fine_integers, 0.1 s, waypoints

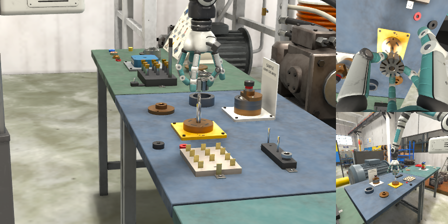R 529 -28 158, 0 0 -100, -55 83 0, 53, tips 0 -32 146, 89 -29 145, 20 28 146, -21 29 146, -89 -29 145. Base. Camera -222 -1446 542, 40 87 -29, 91 -41 2
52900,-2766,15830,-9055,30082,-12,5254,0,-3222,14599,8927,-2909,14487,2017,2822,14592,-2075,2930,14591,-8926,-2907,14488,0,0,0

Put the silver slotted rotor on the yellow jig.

52882,-3100,15485,-9041,30095,-87,3774,0,-734,13395,8938,-2903,14481,758,1047,13634,-776,932,13592,-8938,-2902,14481,69,16,6
